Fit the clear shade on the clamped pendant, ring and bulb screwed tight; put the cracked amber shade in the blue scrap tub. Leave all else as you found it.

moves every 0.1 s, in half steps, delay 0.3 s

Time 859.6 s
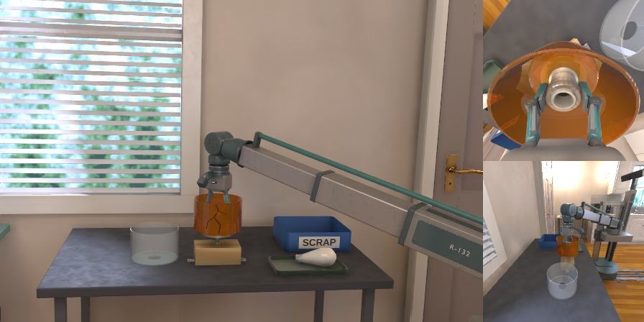C508 R486604663500600500406500534053e505553649

R501492502500338500500
R501492502498338501500
R501492502498338501500
R501492502498336501500
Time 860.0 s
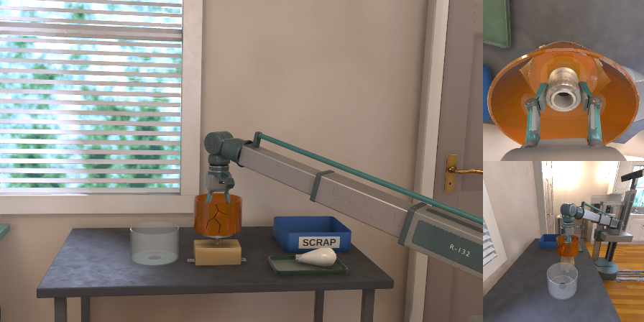C508 R486604663500600500415500447053e505553649

R501492502498336501500
R501492502498336501500
R501492502498336501500
R501492502498336501500
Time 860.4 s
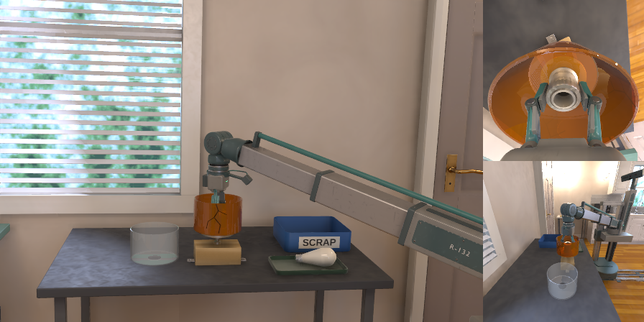C508 R486604663501600500488500401053e505552649

R501492502500338500500
R501492502500338500500
R501492502500338500500
R501492502500336500500
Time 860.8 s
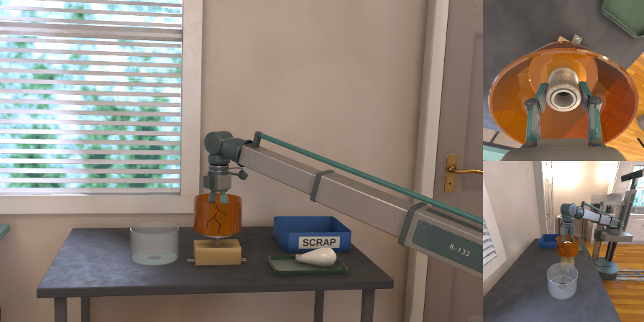C508 R486603663500600500570500429053e505552649

R501492502500336500500
R501492502500344500500
R501492502500386500500
hold
